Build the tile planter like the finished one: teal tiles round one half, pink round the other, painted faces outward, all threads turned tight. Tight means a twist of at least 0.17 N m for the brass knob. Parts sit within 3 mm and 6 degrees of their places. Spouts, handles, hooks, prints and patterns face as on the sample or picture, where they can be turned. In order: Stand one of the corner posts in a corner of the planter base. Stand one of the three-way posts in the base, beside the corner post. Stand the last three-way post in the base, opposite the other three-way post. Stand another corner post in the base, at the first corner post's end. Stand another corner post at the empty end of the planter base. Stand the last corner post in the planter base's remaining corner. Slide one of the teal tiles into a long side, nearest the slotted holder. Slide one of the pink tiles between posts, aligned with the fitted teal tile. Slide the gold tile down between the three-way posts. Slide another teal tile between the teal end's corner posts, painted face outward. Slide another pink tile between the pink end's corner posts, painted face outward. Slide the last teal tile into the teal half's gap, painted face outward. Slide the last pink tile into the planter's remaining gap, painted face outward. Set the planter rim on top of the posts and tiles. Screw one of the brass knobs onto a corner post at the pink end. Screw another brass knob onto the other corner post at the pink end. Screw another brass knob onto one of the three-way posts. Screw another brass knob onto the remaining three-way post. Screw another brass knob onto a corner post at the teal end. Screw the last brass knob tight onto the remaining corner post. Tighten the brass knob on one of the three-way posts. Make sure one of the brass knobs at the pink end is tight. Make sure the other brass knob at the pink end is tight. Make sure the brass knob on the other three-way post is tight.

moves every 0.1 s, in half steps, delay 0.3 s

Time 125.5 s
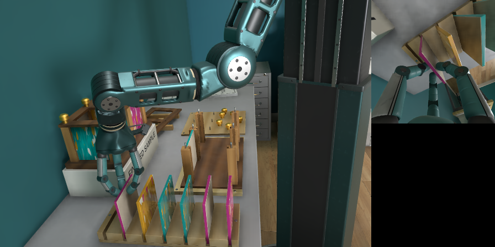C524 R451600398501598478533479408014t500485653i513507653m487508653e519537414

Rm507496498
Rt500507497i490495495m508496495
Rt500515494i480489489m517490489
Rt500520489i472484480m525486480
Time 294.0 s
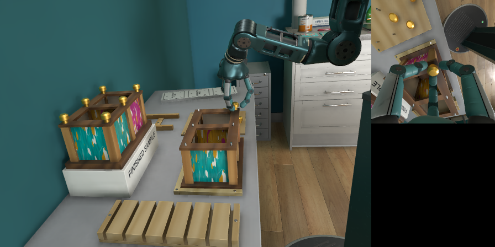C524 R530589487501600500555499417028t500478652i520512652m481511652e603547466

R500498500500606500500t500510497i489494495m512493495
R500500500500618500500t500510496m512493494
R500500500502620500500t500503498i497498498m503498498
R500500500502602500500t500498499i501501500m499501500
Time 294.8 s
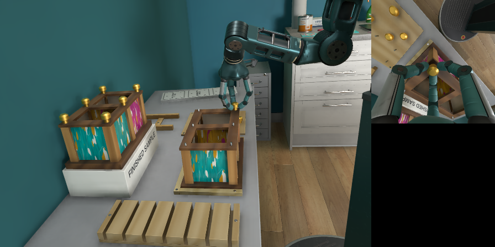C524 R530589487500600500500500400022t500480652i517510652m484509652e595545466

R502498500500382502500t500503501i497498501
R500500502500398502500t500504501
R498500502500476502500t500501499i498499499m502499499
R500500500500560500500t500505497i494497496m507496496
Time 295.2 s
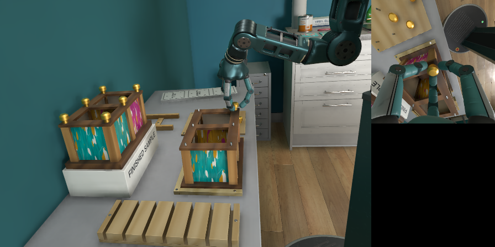C524 R530589487501600500555499417027t500477652i519511652m481511652e603547466

R498500500500608500500i494496496
R498500500502618500500t500503499i496498498m505497498
R498498500502618500500t500501500i499500500m501499500
R500498502502610500500t500499501i501501501m499501501
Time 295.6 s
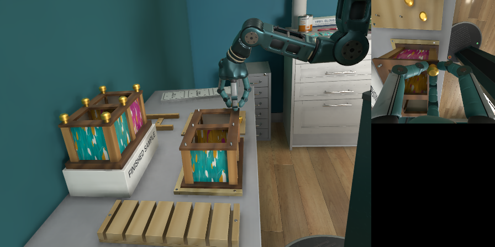C524 R530589487501600499572499431022t500480652i516509652m484509652e606547466

R500498502500572500500t500498500i502501500m498501500
Rt500497500i502501500m497501500
Rt500497500i503501500m497502500
R502500500500500498500
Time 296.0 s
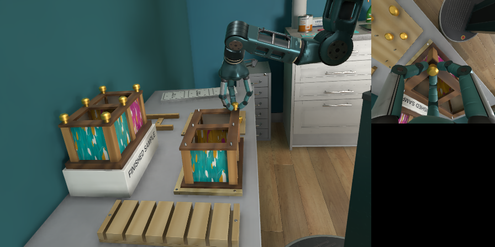C524 R530589487499600500499500400023t500479652i517510652m483510652e595545466

Ri503502500m498501500
R498500500500492500500i502501500
R498500500500454500500
R500502500498412500500
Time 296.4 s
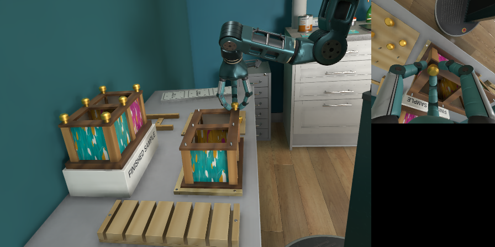C524 R530589487500600500486500401029t500476652i519511652m480511653e592545466

R504500499500388500500
R504500501500382502500t500503500i498499500m502499500
R502500500500382502500t500505500i496498500m504498500
R500500502500400502500t500505500m504498500
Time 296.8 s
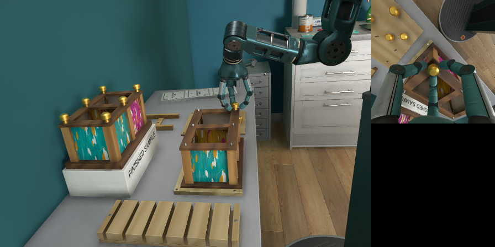C524 R530589487501600499517499401032t500476652i521512652m479512652e597546466

R498498502502476502500t500501500i496498500m504498500
R500500500500560500500t500503498i496498498m504498498
R500500498500606500500t500507497i492495496m509495495
R500500500500618500500i493496496
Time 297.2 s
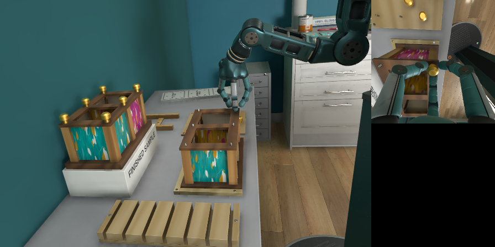C524 R530589487500600500582499443025t500479653i518511652m482510653e608547466

R500498500500620500500t500502500i499499500m502499500
R500498500500604500500t500498501i502501501m498501501
R500498500502524498500t500498500i503501501m497501501
R500500500500438498500t500497500i503502500m497502500
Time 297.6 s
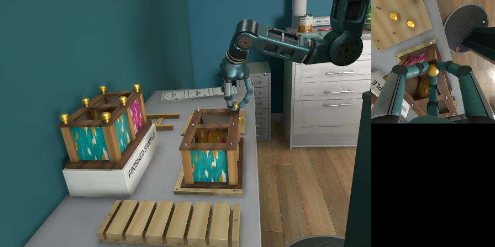C524 R530589487500600499538499407021t500480652i516509651m484509652e601546466

R502500500500392500500t500497500i503502500m497502500
R502500500500384500500t500503500i498499500m503498500
R502500500500382500500t500505498i495497498m506496498
R498500502500396502500t500513495i485491493m516491492
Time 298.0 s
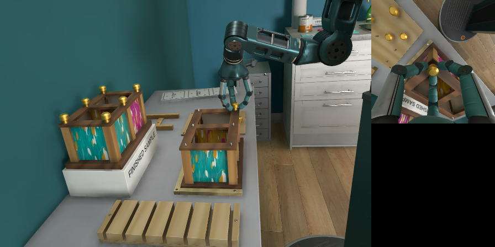C524 R530589487501600500517500401026t500478653i518511652m482511653e597546466

R498500502500476502500t500501500i498499501m501500500
R500498500500560502500t500506497i494497497m508495496
R498498500500606500500t500513494i487492492m516491491
R498500500500618500500t500511495i488493493m514492492
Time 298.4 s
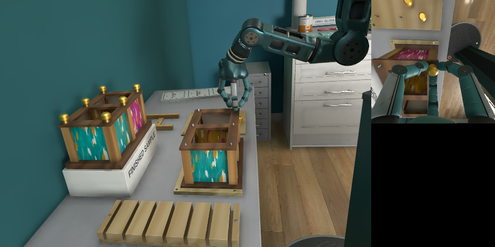C524 R530589487501600500583499444021t500480652i515509651m484509652e607547466

R498500500502618500500t500503499i497498499m504498498
R500498502502602500500t500498501i501501501m498501501
R500498502500526500500t500498501i502501501m498501501
R500500502500440498500t500497500i502501500m498501500
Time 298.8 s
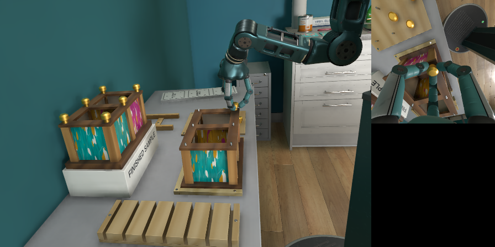C524 R530589487500600499538499407020t500481652i515508651m485509652e601546466

R502502500500392498500t500497500i502501500m497502500
R502500500500384500500t500504500i500500501m502499500
R502500500500384502500t500505498i495497498m506497498
R500498500500398502500t500512495i486492493m515491493
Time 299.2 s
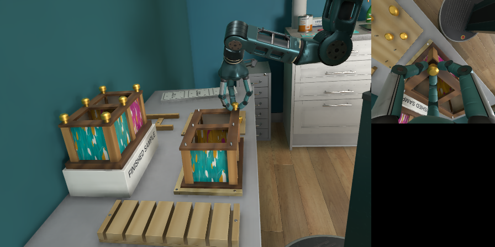C524 R530589487500600500517500402025t500478653i518510652m483510652e597546466

R500500500500476500500t500512495i485491492m515491492
R500500500500560500500i487493493
R500498500500608500500t500507497i492495496m510494495
R500498500500618500500t500505497i494496497m507496496
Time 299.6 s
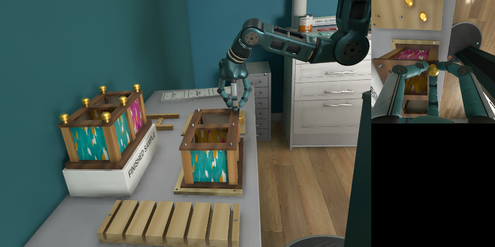C524 R530589487501600500583500444021t500480652i516509651m484509652e608547466

R500498500500618500500t500502499i498499499m503498499
R500498500502602500500t500499500i501500500m500500499
R500498500502526500500t500499500m499500500
R500500500500440500500t500498500i501501500m499501500
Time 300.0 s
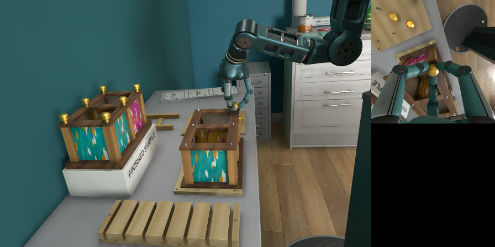C524 R530589487500600499538499407020t500481652i515509651m484509652e601546466

R502500500498392500500t500498500i501501500m498501500
R502500500500382500500i501501501m501499501
R500500500500382500500t500504499i496497498m505497498
R498500502500398502500t500512496i486492493m515492493
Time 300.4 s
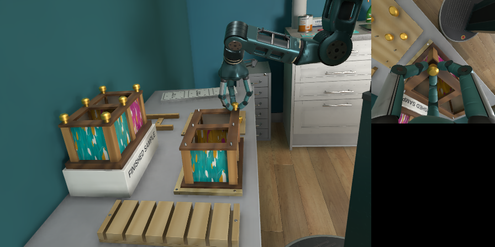C524 R530589487500600500517500401024t500479652i517510652m483510652e598546466

R498500502502476502500t500501500i499499499m502499499
R500500500502560500500t500506497i491495496m510494495
R500500500500606500500t500513493i482490490m519489489
R500500502500618500500t500512494i484491491m516491490
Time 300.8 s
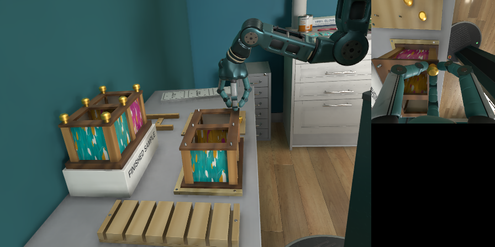C524 R530589487501600499582499443021t500480652i516509651m485509652e607547466

R500498502500618500500t500504499i496497498m505497498
R500498502502610500500t500499501i502501501m499501501
R500498502502572500500t500498500i503501500m498501500
Rt500497500i503501500m498501500
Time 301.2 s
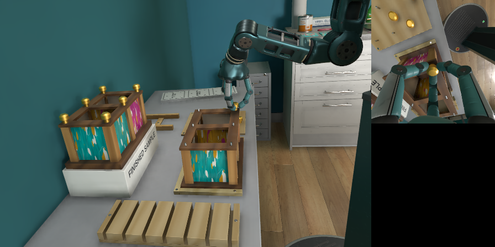C524 R530589487500600499538499408019t500480651i515509651m485509651e601546466

Rm498501500
Rt500499500m499501500
R500500500498492498500
R500500500498454500500
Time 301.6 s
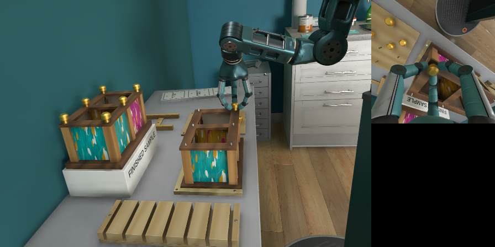C524 R530589487499600500486500401025t500478652i518510651m483510652e593545466

R500500500500412500500m499501500
R502500498500388500500t500499500i501501500m498501500
R502500500500384500500t500501501i500500501m502499501
R502500500500382502500t500503501i498499501m503498500
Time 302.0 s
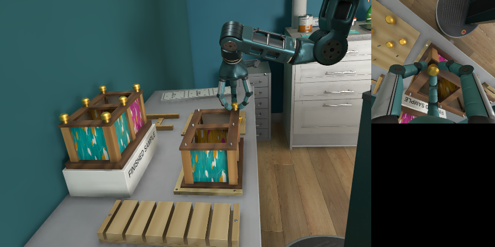C524 R530589487500600499498499400027t500477652i519511651m482510652e594545466

R500498502500398502500
R500498502500476502500t500501500i499500500
R500500500500560500500t500505498i494497497m507496497
R500500500500606500500t500509496i489494494m513493494
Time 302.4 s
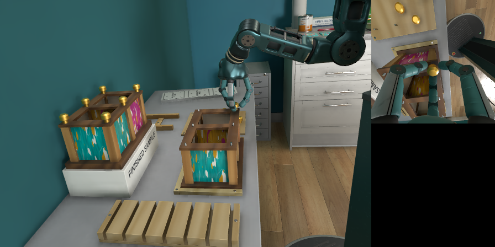C524 R530589487501600499572499430026t500478652i519511652m482510653e606547466

R500500502502618500500t500508497i491495496m510494495
R500500502502620500500t500502500i498499500m502499499
R500498502502602500500t500498500i502501501m498501500
R500498502500524498500t500497500i503502500m497502500
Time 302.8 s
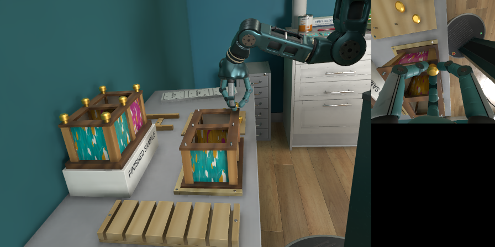C524 R530589487500600499557499418021t500480652i516509651m484509652e604547466

R500500502500440498500t500497500i503502500
R502502500498392498500t500497500i503502500m497502500
R504500499500384500500t500503500i501501500m502499500
R502498500500382502500t500503499i497498499m503498499
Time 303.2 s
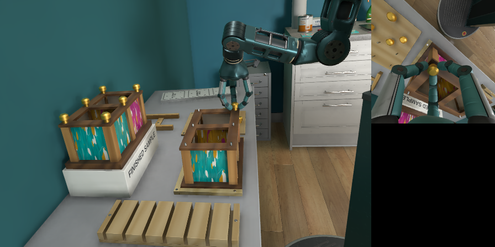C524 R530589487500600500501500400025t500479652i518510652m483510652e595545466

R498498500500398502500t500510496i488493495m512493494
R498500502500476502500t500499500i497498500m502499500
R500502500500560500500t500501500m501499500
R500500500500606500500t500508497i492495496m511494495
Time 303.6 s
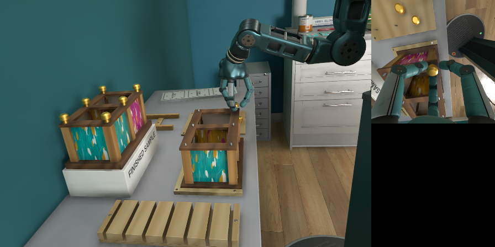C524 R531589487501600500571499430026t500479652i519511652m482510652e606547466

R500500500502618500500t500510496i490494495m512493494
R500500502502618500500t500503499i497498499m503498499
R500498502500604500500t500498500i502501500m498501500
R500498502500524500500t500497500i502501500m498501500
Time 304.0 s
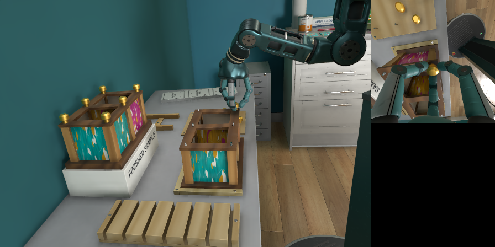C524 R530589487500600499556499417021t500480652i516509651m484509652e604547466

R500500502500440498500t500497500i503501500m497501500
R502500500500392498500
R502500500500382500500t500501501i502501501m501499501
R502500500500382502500t500504501m503498501
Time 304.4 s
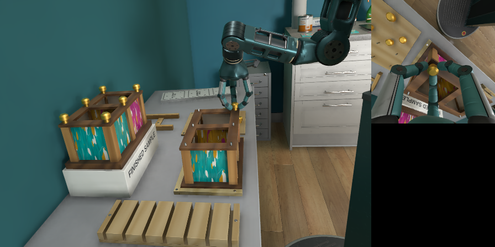C524 R530589487500600500500500400024t500479652i517510652m483510652e595545466

R498500500500398502500
R498498500500476502500t500505500m505497500
R500500500500560500500t500508496i490494495m511494494
R500500500500608500500t500516492i480488489m521488487
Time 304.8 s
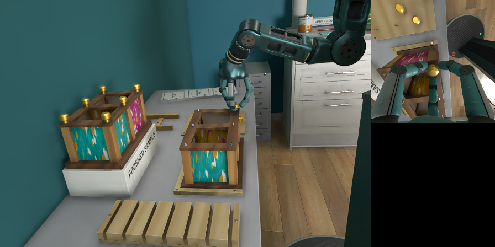C524 R531589487501600500572499430026t500478653i519511652m482510653e606547466

R502500502500618500500t500521488i475486485m526485482
R502498502500618500500t500522487i476486484m527484480
R502498502502610500500
R502496502502572500500t500519489i479488487m524486483
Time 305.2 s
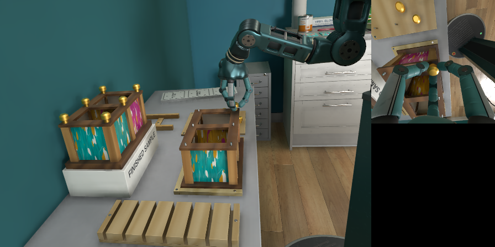C524 R530589487501600499556499417020t500481652i516509651m485509652e604547466

R502496500t500520489i478487486m525485482
Rt500521488i476486484m526484480
hold
Rt500516491i482489489m521488486
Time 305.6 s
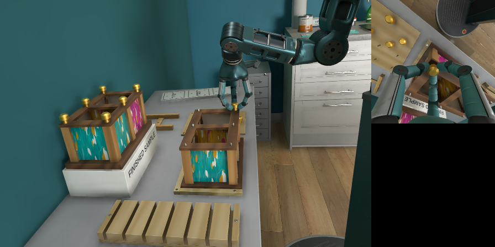C524 R530590487500600500488500401019t500482652i515509650m485508652e593545466

R502496500500496500500t500506497i494496497m507496496
R502496500500486500500t500499500i501500500m499500500
R502498500500452500500t500499500
R502498500498414500500t500499500i501501500m499501500
